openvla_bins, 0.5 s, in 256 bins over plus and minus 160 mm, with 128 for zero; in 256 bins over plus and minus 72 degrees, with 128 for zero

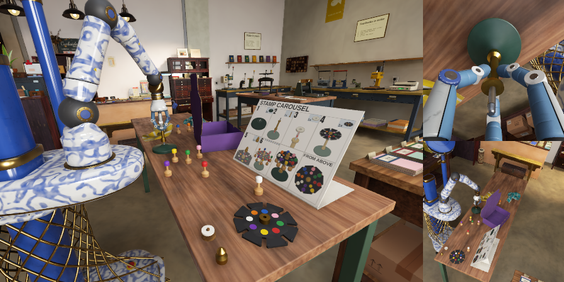R -262 -70 1022, 5 94 33, -70 27 -66, 10, tips 0 -13 145, 11 7 145, -11 7 145. Base. Camera 1191, -4 -95 -32

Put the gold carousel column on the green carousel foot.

128 134 130 129 128 128 0 128 128 128 128 128 128 128 128 128 128 128 128
